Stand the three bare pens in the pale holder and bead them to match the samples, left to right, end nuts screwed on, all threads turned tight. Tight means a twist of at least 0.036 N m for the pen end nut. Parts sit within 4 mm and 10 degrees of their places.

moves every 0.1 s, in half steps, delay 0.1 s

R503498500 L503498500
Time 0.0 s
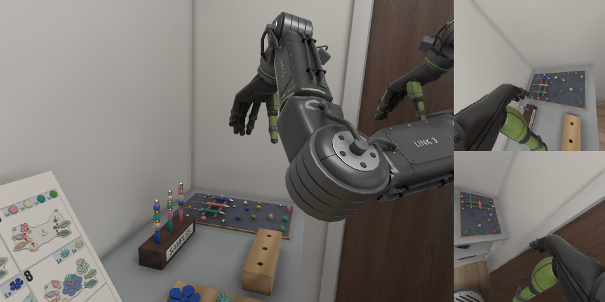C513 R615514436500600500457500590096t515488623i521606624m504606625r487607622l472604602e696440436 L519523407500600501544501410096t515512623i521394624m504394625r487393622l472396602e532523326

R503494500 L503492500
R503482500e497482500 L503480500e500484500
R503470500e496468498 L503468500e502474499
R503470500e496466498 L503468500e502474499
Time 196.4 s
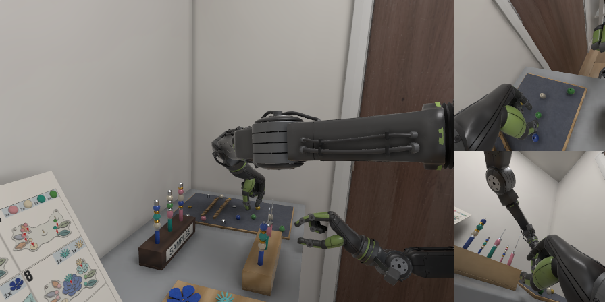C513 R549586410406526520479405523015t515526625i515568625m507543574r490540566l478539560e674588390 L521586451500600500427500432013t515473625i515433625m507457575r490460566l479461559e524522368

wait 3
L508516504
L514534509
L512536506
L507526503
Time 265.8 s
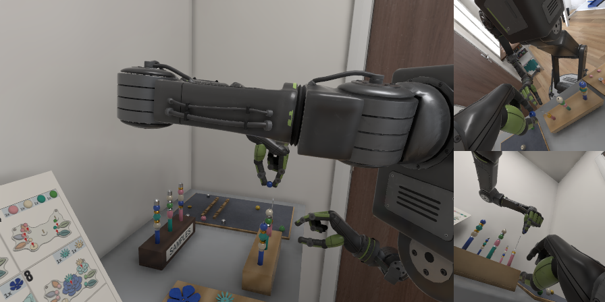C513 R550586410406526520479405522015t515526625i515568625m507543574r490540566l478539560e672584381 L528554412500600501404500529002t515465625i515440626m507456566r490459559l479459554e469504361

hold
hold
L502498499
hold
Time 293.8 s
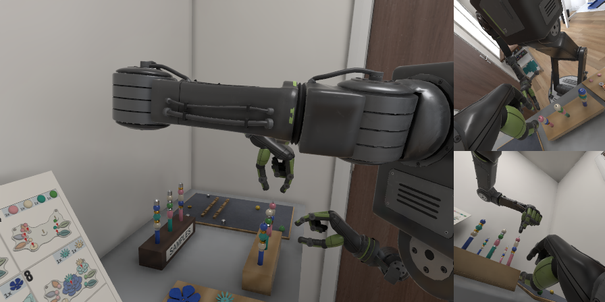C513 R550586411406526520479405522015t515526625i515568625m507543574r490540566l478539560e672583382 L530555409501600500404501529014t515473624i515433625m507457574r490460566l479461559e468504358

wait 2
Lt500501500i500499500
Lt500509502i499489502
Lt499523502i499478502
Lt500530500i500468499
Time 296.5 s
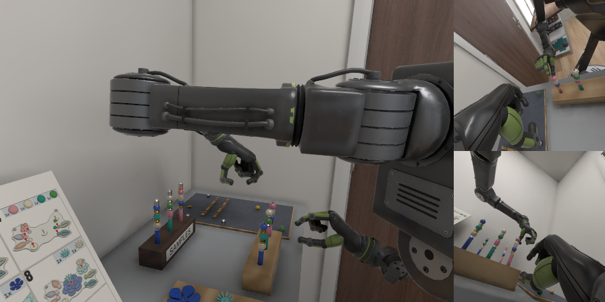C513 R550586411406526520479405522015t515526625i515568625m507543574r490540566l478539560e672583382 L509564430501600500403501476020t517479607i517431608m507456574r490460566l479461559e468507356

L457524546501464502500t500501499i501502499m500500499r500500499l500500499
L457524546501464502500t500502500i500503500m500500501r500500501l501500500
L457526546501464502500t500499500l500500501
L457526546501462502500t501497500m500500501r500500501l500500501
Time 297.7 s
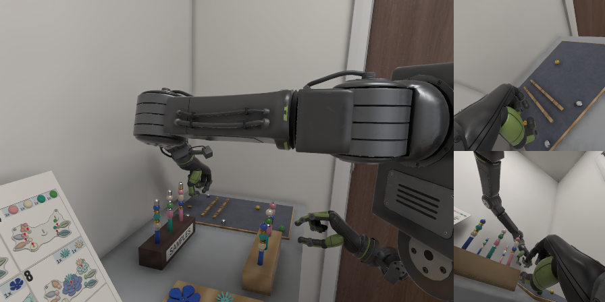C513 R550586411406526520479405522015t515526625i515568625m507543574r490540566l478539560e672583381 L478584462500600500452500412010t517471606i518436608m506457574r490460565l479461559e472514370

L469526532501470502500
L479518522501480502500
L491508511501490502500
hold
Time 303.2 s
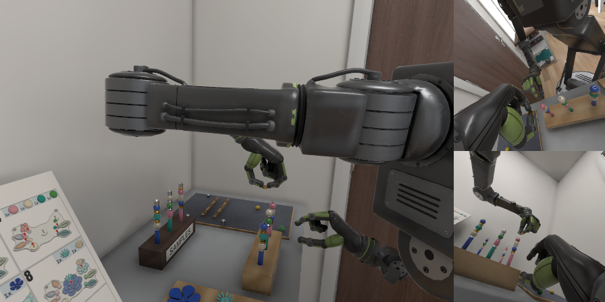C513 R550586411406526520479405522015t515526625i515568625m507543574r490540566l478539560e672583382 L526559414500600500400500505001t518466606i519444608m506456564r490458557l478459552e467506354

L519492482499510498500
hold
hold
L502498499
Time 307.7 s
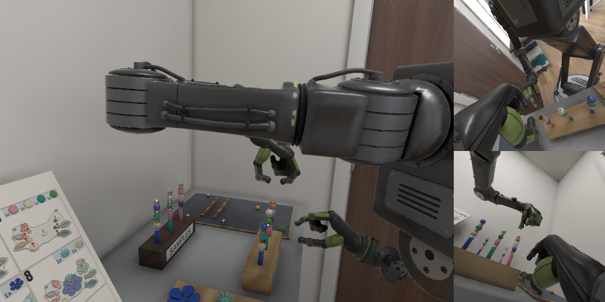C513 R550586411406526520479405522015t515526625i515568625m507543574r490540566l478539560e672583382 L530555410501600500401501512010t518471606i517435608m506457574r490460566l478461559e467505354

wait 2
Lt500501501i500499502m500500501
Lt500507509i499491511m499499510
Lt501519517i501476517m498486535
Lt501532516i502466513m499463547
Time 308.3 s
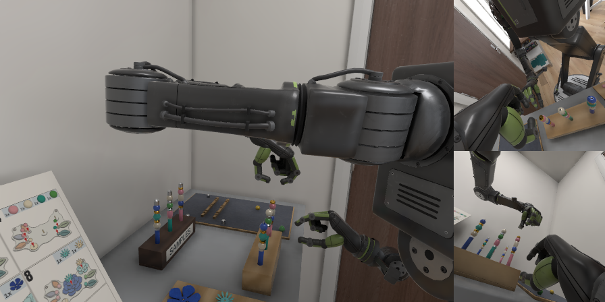C513 R550586411406526520479405522015t515526625i515568625m507543574r490540566l478539560e672583382 L530555410501600500401501512013t518473609i517432612m506457577r490460566l478461560e467505354

Lt500531508i506471504m501442538
Lt498522500i506485499m502456517
Lt496510498i504494499m501474502
Lt497505499m500488500
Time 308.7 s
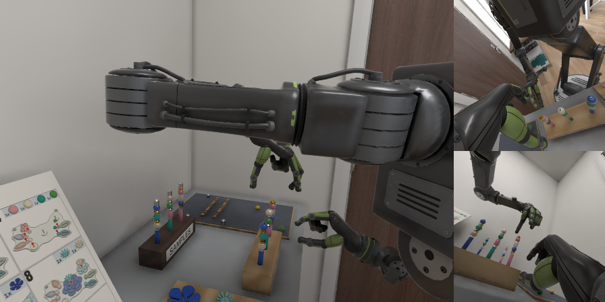C513 R550586411406526520479405522015t515526625i515568625m507543574r490540566l478539560e672583382 L530555410501600500401501512085t518505625i521398625m505412625r490460566l478461560e467505354

Lm500493500
Lm500496500
Lt500495501i500502500m500501499
L495502514501492502500t500488501i500512501m500511499
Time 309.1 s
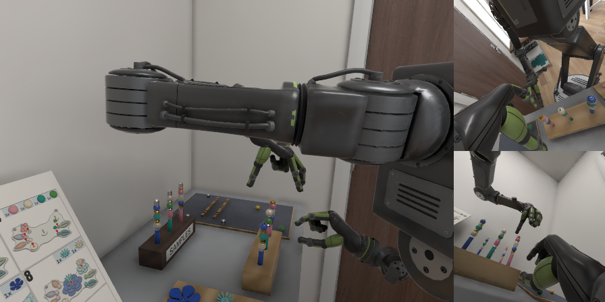C513 R550586411406526520479405522015t515526625i515568625m507543574r490540566l478539560e672583382 L530555410501600500401501512096t515513623i523394624m506394626r490460566l478461560e467505354

L483506535501480502500t500486501i501514501m500512500
L475508550500470500500t500487500i501513500m500513500
L469510559500466500500t500487500i500512500m500513500e503496510
L467510561501464502500t500487500i500512500m500512500
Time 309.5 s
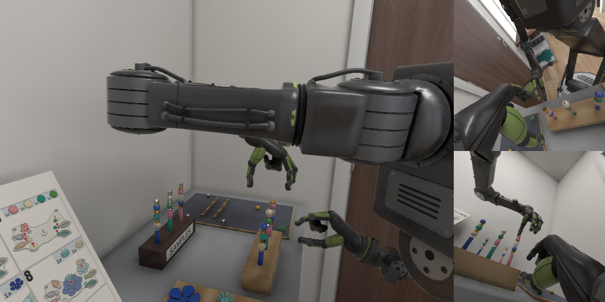C513 R550586411406526520479405522015t515526625i515568625m507543574r490540566l478539560e672583382 L526556417500600500400500498076t515498624i524409625m506406625r490460566l478461560e467506355

L469510562501462502500t500486500i500513500m500512500
L467514561501462502500t500488500i500512500m500512500
L467514561501464502500t500490500i500512500m500512500
L469514562501464502500t500491500i500512500m500512500
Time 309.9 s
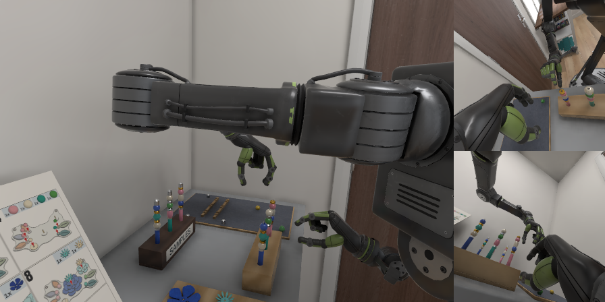C513 R550586411406526520479405522015t515526625i515568625m507543574r490540566l478539560e672583382 L518559431500600500404500471044t515482624i524424625m506422625r490460566l478461560e468506358

L469514562503462500500t500491500i500505500m500510500
L469516562503462500500t500498500i500504500m500505500e508496524
L469518559501464502500t500497500m500503500
L469518559501464502500t500498499i500503499r500500499
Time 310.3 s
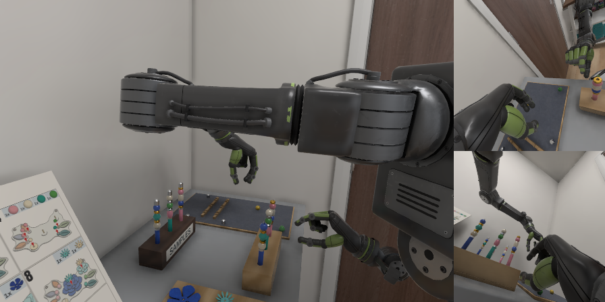C513 R550586411406526520479405522015t515526625i515568625m507543574r490540566l478539560e672583382 L511563445500600500417500445023t515473624i524434625m506434625r490460566l478461560e470506363

L469520559501462502500t500499500i500501500r500501500
L469522559501462502500t500498500i500502500m500501500r500500499
L469524559501464502500t500501500i500499500r500500501
L469524559501464502500t500499500
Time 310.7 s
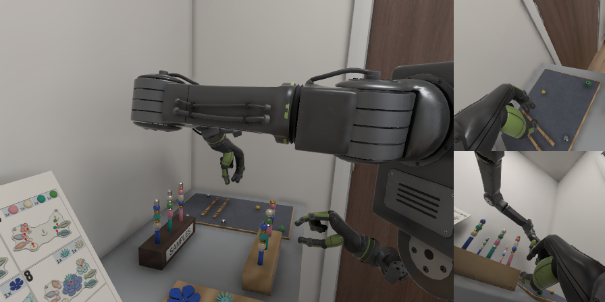C513 R550586411406526520479405522015t515526625i515568625m507543574r490540566l478539560e672583382 L504567457500600500433500426021t515471624i524436625m506436625r490460566l478461559e472507370

L469522559501462502500i500499500e521500539
L471524558501462502500e522500541
L471526558501462502500e527504544
L469528557501462502500
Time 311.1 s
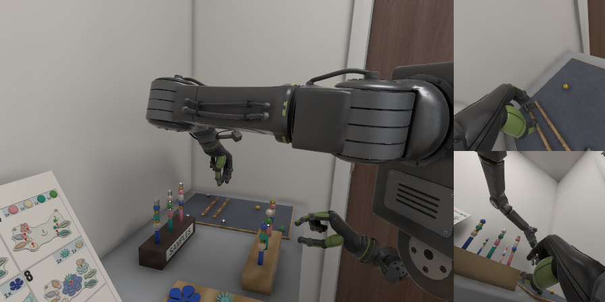C513 R550586411406526520479405522015t515526625i515568625m507543574r490540566l478539560e672583382 L497573470500600499456500410020t515471624i524435625m506436625r490460567l478461560e477508379

L468528558501464502500
L471528558501464502500
L471528558501462502500
L476522549501468502500
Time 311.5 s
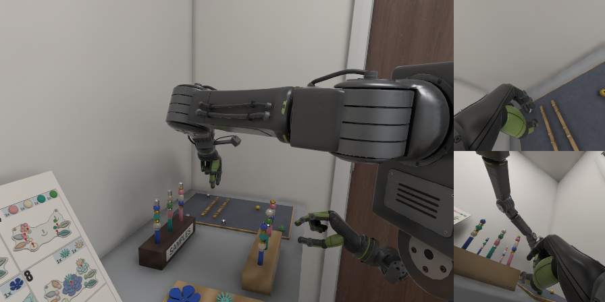C513 R550586411406526520479405522015t515526625i515568625m507543574r490540566l478539560e672583382 L488581485500600499486499401020t515471624i524436625m506436625r490460567l478461560e484511390

L483518535501476502500
L491508519502486503500
hold
L502496499
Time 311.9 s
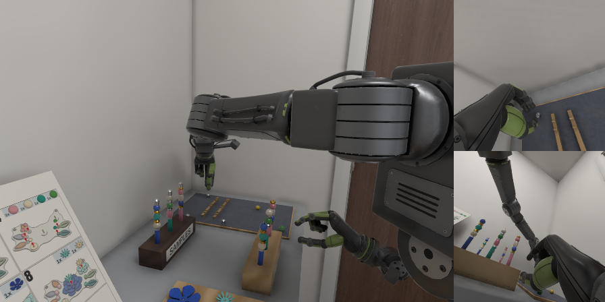C513 R550586411406526520479405522015t515526625i515568625m507543574r490540566l478539560e672583382 L484585493500600500505500400020t515471624i524436625m506436625r490460567l478461560e492515397

L503496498500500500500
hold
L504498499
hold
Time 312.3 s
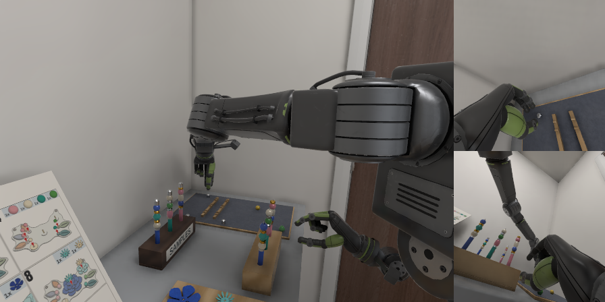C513 R550586411406526520479405522015t515526625i515568625m507543574r490540566l478539560e672583382 L484585494500600500505500400020t515471624i524436625m506436625r490460567l478461560e492515398

hold
hold
L501516502
L502534506
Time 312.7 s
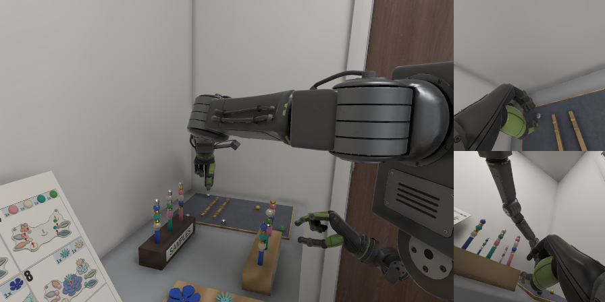C513 R550586411406526520479405522015t515526625i515568625m507543574r490540566l478539560e672583382 L484586494500600500505500400020t515471624i524436625m506436625r490460567l478461560e492515398

L504538505
L504528502
L503518498
L502510496
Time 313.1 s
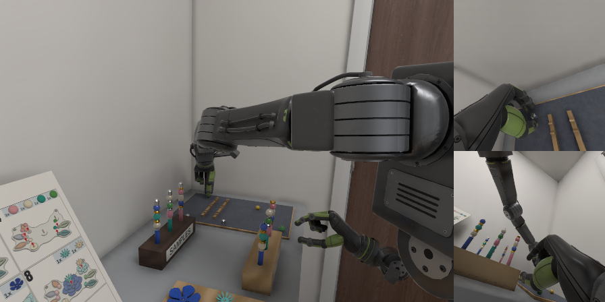C513 R550586411406526520479405522015t515526625i515568625m507543574r490540566l478539560e672583382 L484594495500600500505500400020t515471624i524436625m506436625r490460567l478461560e497522400

hold
L503500498
hold
hold
L502496499t500496500i500504500m500505500
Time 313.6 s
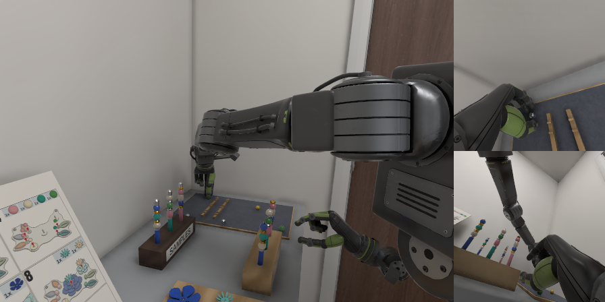C513 R550586411406526520479405522015t515526625i515568625m507543574r490540566l478539560e672583382 L484595495499600500505500400020t515471624i524436625m506436625r490460567l478461560e497523400

L502494499
Lt500496500i500505500m500505500
Lt500496500i500505500m500505500
Lt500496500i500505500m500505500
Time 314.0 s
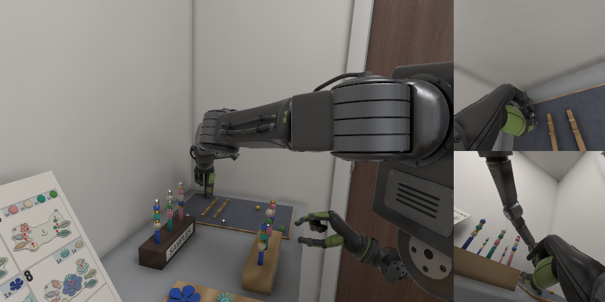C513 R550586411406526520479405522015t515526625i515568625m507543574r490540566l478539560e672583382 L484595495499600500505500400011t515467624i524440625m506441625r490460567l478461560e498523401

Lt500496500i500505500m500505500
Lt500501500i500505500m500500499
Lt500499500i500503500m500501499
Lt500494498i499501499m500503498r500500498l501500499
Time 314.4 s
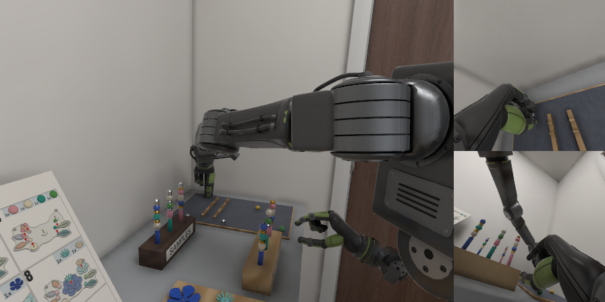C513 R550586411406526520479405522015t515526625i515568625m507543574r490540566l478539560e672583382 L484594495499600500505500400006t515466625i524445626m506444625r490460567l478461560e498523401

Lm500503499r500500497l501499498
L502492496t500493498l501500497
L502484496t500495499i500502500r500500497
L503474498i500503499m500503499r500500497l500500498e494480499
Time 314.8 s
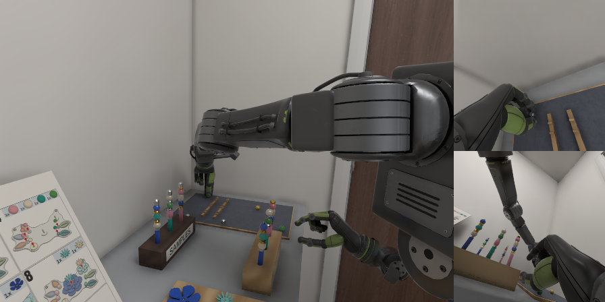C513 R550586411406526520479405522015t515526625i515568625m507543574r490540566l478539560e672583382 L483594495499600500505500400005t516464624i524444625m506444625r490460564l479461557e497523400

L504466495500498500500e489470495
L509462479500488500500
L518464457500478500500
L521466440500474500500
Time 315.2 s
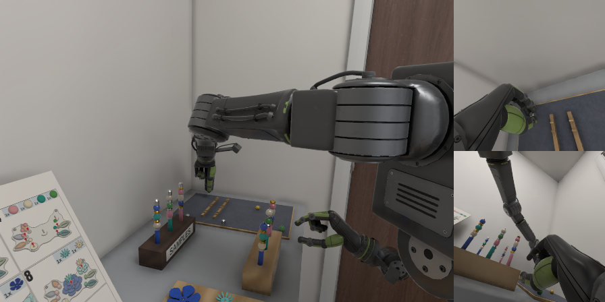C513 R550586411406526520479405523015t515526625i515568625m507543574r490540566l478539560e672583382 L485587492499600500511500401005t515465625i524445625m506444625r490460562l479461556e493515398

L524464434500470500500t500494498r500499499l500499499e461438457
L528460433500466500500m500504499e460468452
L530456432500464500500t500493498r500499498l500499499e461490449
L530456429500464500500i499503499
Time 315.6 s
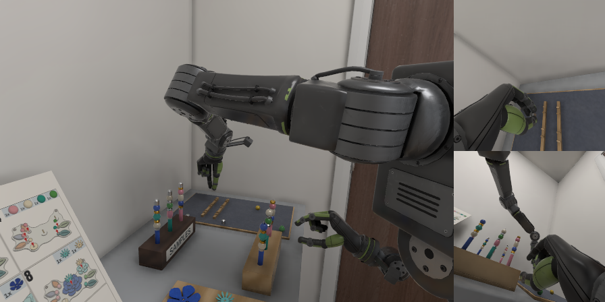C513 R550586411406526520479405522015t515526625i515568625m507543574r490540566l478539560e672583382 L490580478500600500533501406005t516464624i524445625m506444626r490459561l478460555e483502388

L530456429500464500500l501500499
L532458428500464500500
L530460426497464500500
L529462424497464500500e492478479
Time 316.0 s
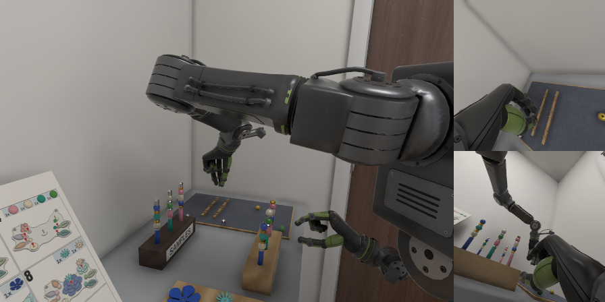C513 R550586411406526520479405522015t515526625i515568625m507543574r490540566l478539560e672583382 L495572465500600501554501416004t516464624i524445625m507444626r490459560l479459554e477499378

L530462426498462501500e495476484
L531464423498462501500e499480488
L533468422497464500500
L533468422497464500500
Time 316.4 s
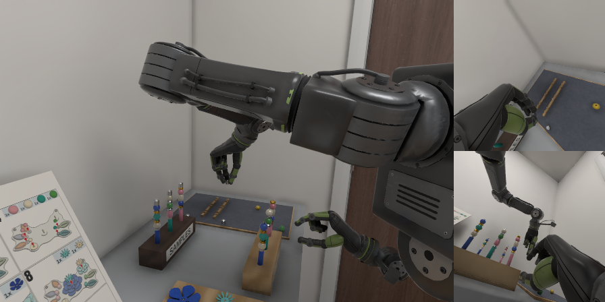C513 R550586411406526520479405522015t515526625i515568625m507543574r490540566l478539560e672583382 L502564446500600501577501437004t516464624i524445625m507444626r490459559l479459554e475494373

L531470423497464500500
L533472422497464500500e503482500
L531474421497464500500e508474504
L531474421498464501500e510476507
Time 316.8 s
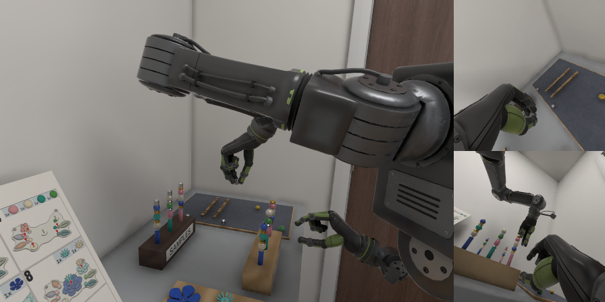C513 R550586411406526520479405522015t515526625i515568625m507543574r490540566l478539560e672583382 L509558429500600501591500459004t516464624i524445625m507444626r490459559l479459554e475491372

L533476419498464501500e513480511
L530478432497468500500e511488512
L524482448496476501500e508486511
L515490467496484501500e509484509
